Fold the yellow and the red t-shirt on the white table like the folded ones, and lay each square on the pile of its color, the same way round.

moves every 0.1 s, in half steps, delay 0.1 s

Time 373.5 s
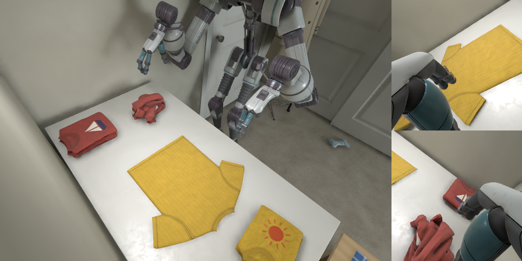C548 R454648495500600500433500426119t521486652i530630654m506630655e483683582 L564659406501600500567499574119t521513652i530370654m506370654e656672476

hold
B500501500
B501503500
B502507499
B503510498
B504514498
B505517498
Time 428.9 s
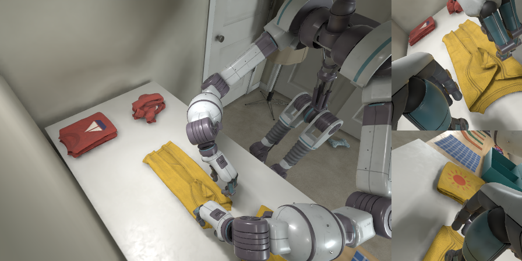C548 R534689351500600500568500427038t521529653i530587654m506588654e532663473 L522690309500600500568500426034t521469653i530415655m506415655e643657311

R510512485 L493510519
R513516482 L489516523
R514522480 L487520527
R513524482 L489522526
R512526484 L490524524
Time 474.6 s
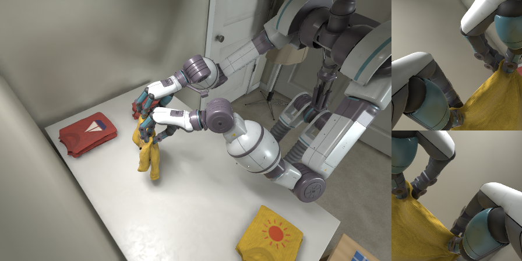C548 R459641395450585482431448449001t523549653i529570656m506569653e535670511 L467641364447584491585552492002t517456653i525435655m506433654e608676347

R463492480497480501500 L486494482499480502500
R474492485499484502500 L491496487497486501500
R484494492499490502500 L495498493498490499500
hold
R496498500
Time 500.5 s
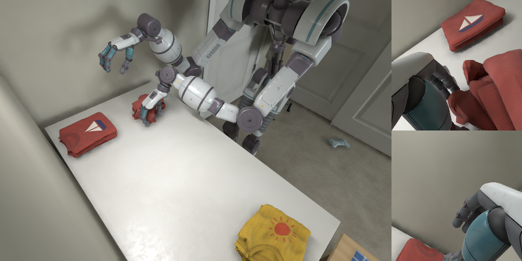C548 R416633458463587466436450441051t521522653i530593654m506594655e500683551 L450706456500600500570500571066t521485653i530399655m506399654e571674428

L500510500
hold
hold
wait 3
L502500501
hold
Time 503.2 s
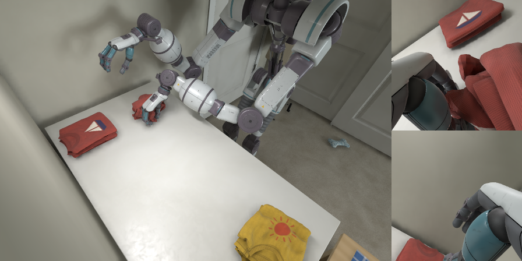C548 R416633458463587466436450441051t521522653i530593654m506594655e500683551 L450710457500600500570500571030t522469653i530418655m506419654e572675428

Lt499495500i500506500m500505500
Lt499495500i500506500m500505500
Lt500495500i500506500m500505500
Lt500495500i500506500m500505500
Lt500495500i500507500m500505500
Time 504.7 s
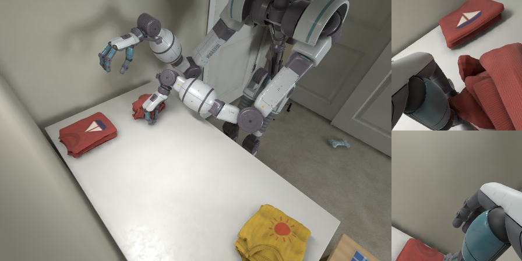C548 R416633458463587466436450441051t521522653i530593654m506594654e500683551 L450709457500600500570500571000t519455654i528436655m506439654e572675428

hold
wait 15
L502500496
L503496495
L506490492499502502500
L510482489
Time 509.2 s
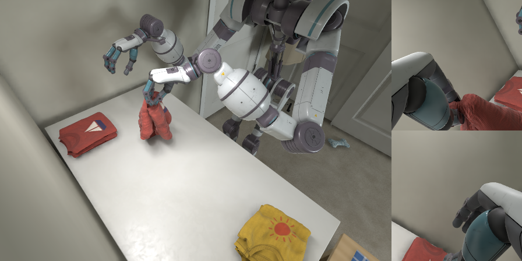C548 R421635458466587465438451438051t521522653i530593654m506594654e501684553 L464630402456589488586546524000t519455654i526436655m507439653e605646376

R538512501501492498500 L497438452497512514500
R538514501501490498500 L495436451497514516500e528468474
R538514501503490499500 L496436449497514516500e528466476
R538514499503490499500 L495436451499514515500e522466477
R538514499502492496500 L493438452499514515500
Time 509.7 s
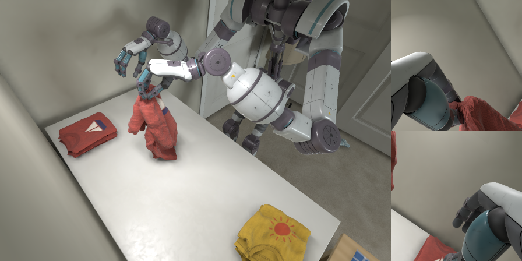C548 R432638458469588464444453432051t521522653i530593654m506594654e506687557 L463612389443582492581558513000t519455654i526436655m507439653e612638369

R538514501502492496500 L491440451497514514500
R538514501501490498500 L489438450497512516500
R538512501501490498500 L488438452499512515500
R539512502504490497500 L487438454500514513500
R539512502504490497500 L487438454500514513500
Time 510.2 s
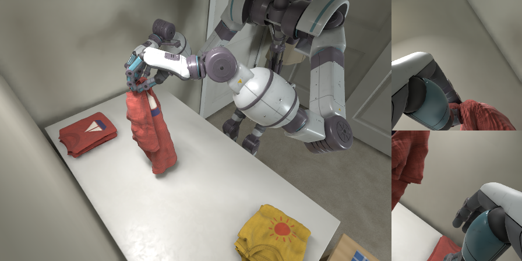C548 R441641458473589463448454428051t521522653i530593654m506594655e510689562 L460597377433574497574567503000t519455654i526436655m507439653e614629364

R538514501501492498500e520510510 L485444454500512513500
R538514501501492498500e521510508 L485450459501510512500
R538514501501490498500e517508511 L486454464501510512500
R536512500501490498500e514504513 L487458471499510511500
R535514502502492496500e514504513 L488468474501508507500
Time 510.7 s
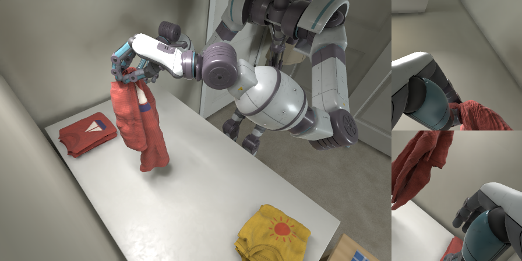C548 R453645459477590462455456422051t521522653i530593654m506594655e514691565 L455580365425565506565576495000t519455654i526436655m507439653e612620362

R530510502503494499500e511502510 L490472479501506507500
R524508501501494498500 L495480484
R516506499501496498500 L496488489500502504500
R509502500 L496490494
R504502500500498500500
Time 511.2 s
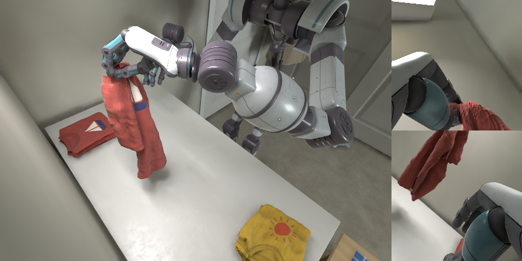C548 R459647459480590462458457420051t521522653i530593654m506594655e517692567 L453574361422562510561579492000t519455654i526436655m507439653e608618362

hold
hold
hold
hold
hold
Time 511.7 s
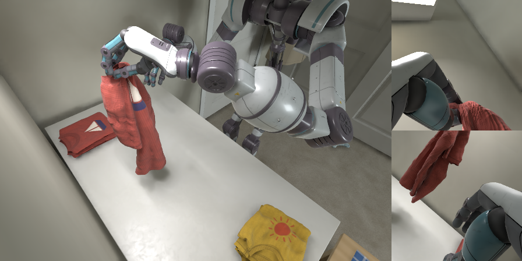C548 R460648459481590462459457420051t521522653i530593654m506594655e517692568 L453574360422561510561579492000t519455654i526436655m507439653e608618362

hold
R501500498
hold
hold
hold
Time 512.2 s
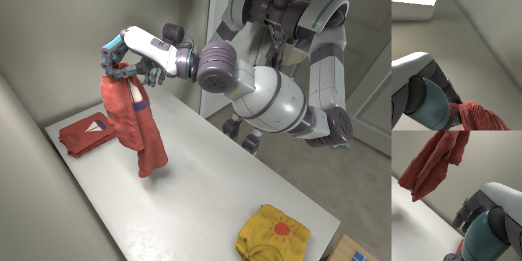C548 R460648458481590462459457420051t521522653i530593654m506594654e517692568 L453574360422561510561579492000t519455654i526436655m507439653e608618362

hold
hold
hold
hold
hold
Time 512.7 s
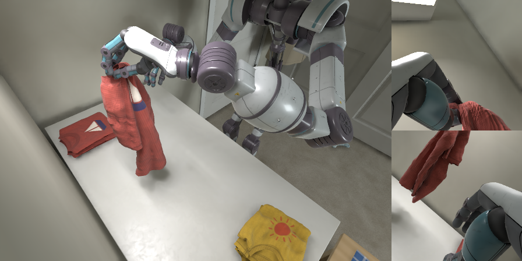C548 R460648458481590462459457420051t521522653i530593654m506594655e517692568 L453574360422561510561579492000t519455654i526436655m507439653e608618362

hold
hold
hold
hold
hold
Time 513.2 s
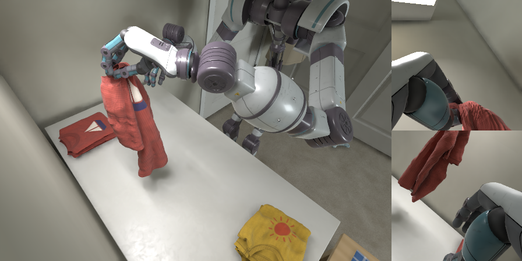C548 R460648458481590462459457420051t521522653i530593654m506594655e517692568 L453574360422561510561579492000t519455654i526436655m507439653e608618362

hold
hold
hold
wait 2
L499502497
L495508496
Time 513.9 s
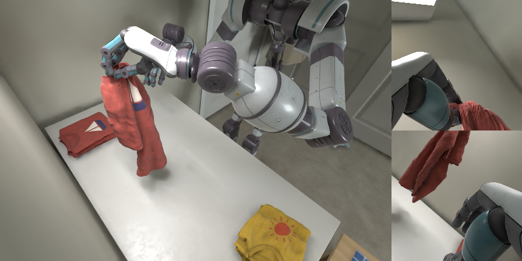C548 R460648458481590462459457420051t521522653i530593654m506594655e517692568 L453574360422561510561579492000t519455654i526436655m507439653e608618362

L493516492499502497500
L490522488500502496500
L489530486500500496500
L486540487500500496500
L488546488498500495500
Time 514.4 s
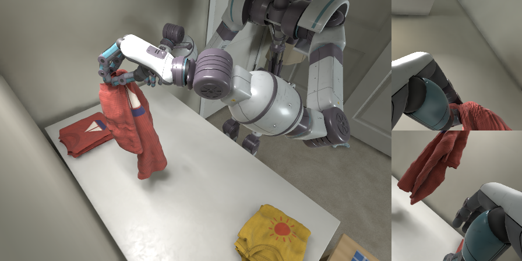C548 R460648458481590462459457420051t521522653i530593654m506594654e517692568 L451579358423563510563577492000t519455654i526436655m507439653e606620363

L490552488499500493500e501508503
L498558495500498491500
L507564504498498490500
L521566517498500490500
L532568531499502488500
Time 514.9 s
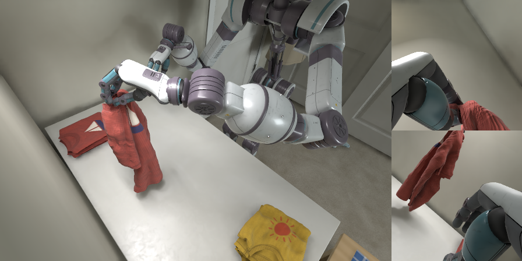C548 R460648458481590462459457420051t521522653i530593654m506594655e517692568 L450594356428569509568573492000t519455654i526436655m507439653e607623364

L540566537497500487500
L542566541497500487500
L542564541499500488500e551510496
L541564540500500487500
L540560537499500488500
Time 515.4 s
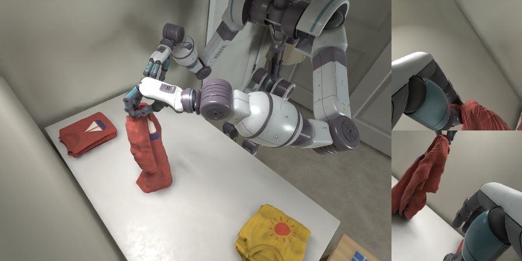C548 R460648458481590462459457420051t521522653i530593654m506594654e518692568 L460613366435576507575565490000t519455654i526436655m507439653e620628363

L537562538499500488500
L538560541501500489500
L541558540499500488500
L540560542499500488500
L540558542499500488500
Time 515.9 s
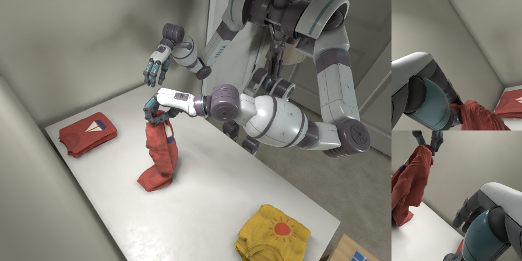C548 R460648458481590462459457420051t521522653i530593654m506594655e518692568 L471630376443582506582557491000t519455654i526436655m507439653e631633364

L541558543500498487500
L541556543500498487500
L542556541499500488500
L542558541499500488500e533510505
L541556543499498488500e530510506
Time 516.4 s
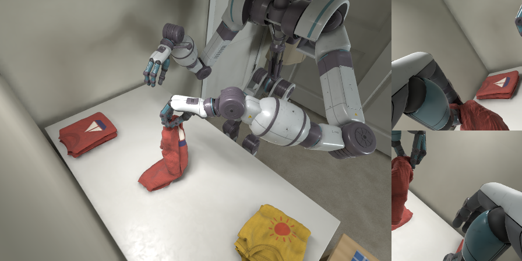C548 R460648458481590462459457420051t521522653i530593654m506594654e518692568 L483646387452588504587548491000t519455654i526436655m507439653e640637366

L541556543499498488500
L541558543499500488500
L540558542501500489500
L541556540501498489500
L542558541499496488500
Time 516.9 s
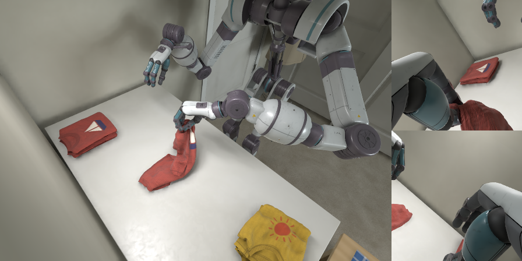C548 R460648458481590462459457420051t521522653i530593654m506594655e518692568 L494662399461592503592539492000t519455654i526436655m507439653e648642369

L542558541499498488500
L541558540501498489500
L541558540499498488500
L541558543499498488500
L543556544499498488500
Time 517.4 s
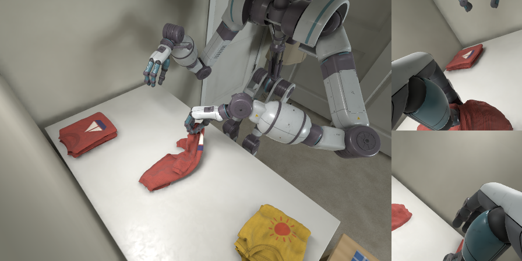C548 R460648458481590462459457420051t521522653i530593654m506594654e518692568 L506678410471596502595529494000t519455654i526436655m507439653e655648373

L542554541501498489500
L542552541501498489500
L541550540500498491500e520516514
L539546539500498491500e518514513
L534538535499500493500
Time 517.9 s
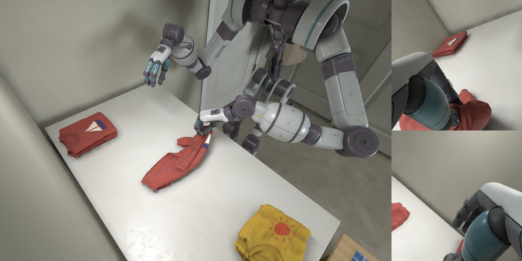C548 R460648458481590462459457420051t521522653i530593654m506594655e517692568 L518693421480598501598520496000t519455654i526436655m507439653e661653378

L530530530499500493500
L526528524
L520522519500500496500
L514516516
L510512512
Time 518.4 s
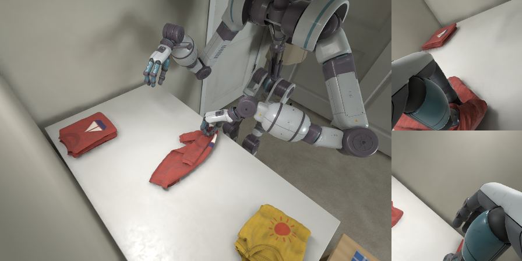C548 R460648458481590462459457420051t521522653i530593654m506594655e517692568 L526701428485599500599515496000t519455654i526436655m507439653e665657382

L505508507501500498500
hold
L500500500
hold
hold
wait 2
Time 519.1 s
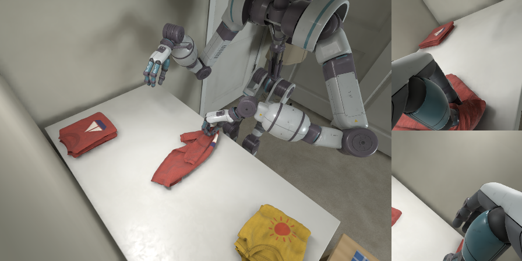C548 R460648458481590462459457420051t521522653i530593654m506594655e517692568 L528703430486599501599514496000t519455654i526436655m507439653e666657383

R503502499t500503500i500499500m500498500 Lt505471489i502520492m500505497
R505504498503498499500t500506500i500496500m500495500 Lt504483494i503510496m499497499
R509510495505494498500m500495500 Lt503504499i500489501m500488500
R512514493505492498500t500504500i500496500m500496500 Lt502519500i497480500m500474502
R516520490505490498500t500503499i500499500m500499500 Lt503522500i498475499m500478501
R521524488508488497500t500508498i500496499m500498499
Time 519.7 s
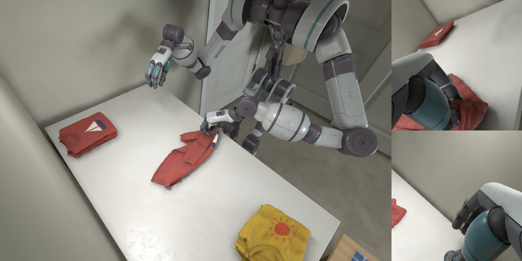C548 R462650457483592464461460417041t521528654i530589654m506589654e516692568 L528703430486599501599514496011t521459653i530428655m506425654e666657383

R524526487509486495500t500499500i500501500m500499500 Lt500505500i500492500m500496500
R525528486509484495500t500502500i500499500m500499500
R524528487510484498500t500505500i500497500m500498500 L500494500500502500500
R526528488511484496500t500498500i500502500m500501500 L500484500500504500500t500499500
R526528488509484495500i500501500m500501500 L501470498500506500500
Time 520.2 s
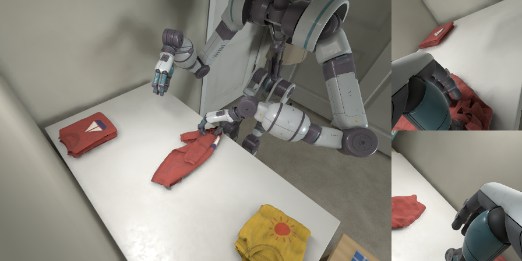C548 R469657454489595470472468410034t522533653i530587654m506587654e514691569 L528703430486599501599514496041t521473653i530412655m506412655e666657382

R524528487509484495500i500501501e495498496 L503458495500508500500
R522528491510484498500e495498496 L502454492500510500500
R524528492510484498500 L501458489500512500500
R524530492508484497500 L502468487501514498500
R524526492508484497500 L501476485499518497500
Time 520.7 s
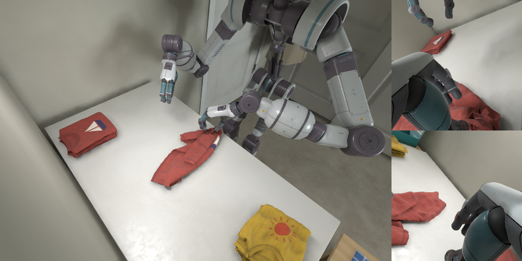C548 R476665452495597478485477404038t521529653i530587655m506588654e513690569 L528692429486599501598514488040t521473653i530412655m506412655e665650377

R525528494507484499500 L500482482499520497500
R525528494507482499500 L500484478499520497500
R524528496505482498500 L500486473499518497500
R524526496505482498500 L499486470501518498500
R524530496507482499500 L500488469501520498500
